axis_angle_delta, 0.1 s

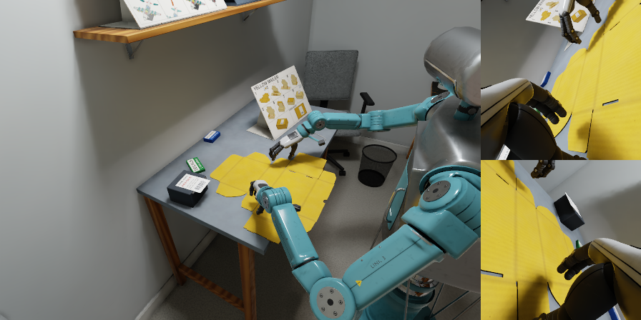R 601 -148 43, 32 2 -95, 60 77 22, 72, tips 19 2 125, 21 90 126, 4 89 126. L 564 159 52, 36 -6 -93, -60 74 -28, 61, tips 16 -4 124, 21 -81 126, 4 -80 125. Base. Camera 240 736 734, 44 -67 -60, -85 -52 -5

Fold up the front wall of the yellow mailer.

right position: 0.3 3.2 -0.1; rotation: -0.15 0.38 0.91 13.2; gripper: 9.6; thumb: -0.4 -1.4 -0.2; index: 0.0 1.3 -0.1; middle: 0.0 1.7 -0.1
left position: -5.2 -0.8 0.8; rotation: -0.51 0.44 -0.74 14.2; gripper: 5.2; thumb: -0.1 -0.9 0.0; middle: 0.0 -0.1 0.0
base: 0.0 0.0 0.0
